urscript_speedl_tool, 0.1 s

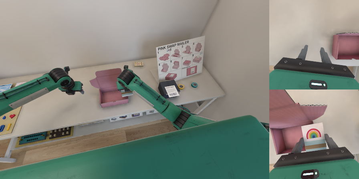R -56 644 454, -6 94 32, 98 -1 22, 75. L -364 617 408, -4 97 24, 100 4 4, 45. Base. Head -12 55. Camera 1548, 0 82 57, 100 0 0

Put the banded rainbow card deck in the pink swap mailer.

speedl(in_tool([0.020, -0.207, 0.041, 0.00, 0.00, 0.00]), a=5) # right
rq_move(104) # right
speedl(in_tool([0.000, 0.000, 0.000, 0.00, 0.00, 0.00]), a=5) # left
rq_move(150) # left
set_base([0.000, 0.000, 0.00])
set_head([0.00, 0.00])
